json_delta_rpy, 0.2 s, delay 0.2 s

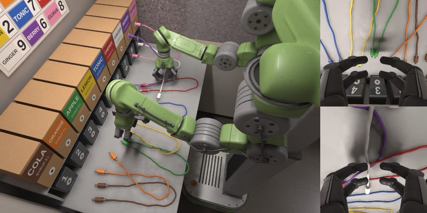R 429 -214 890, -7 18 -98, -99 -15 4, 24, tips 19 -19 131, 18 21 131, -18 20 131, -18 -20 131. L 480 179 998, 10 0 -99, 0 100 0, 24, tips 18 20 131, 18 -20 131, -18 -20 131, -18 20 131. Base. Camera 221 503 1721, 19 -53 -83, -96 -27 -4

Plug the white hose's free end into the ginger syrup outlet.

{"right": {"position": {"x": 5.3, "y": 13.0, "z": -0.6}, "rotation": {"roll": -1.7, "pitch": -4.3, "yaw": -0.8}}, "left": {"position": {"x": 0.0, "y": 0.3, "z": -0.1}}}
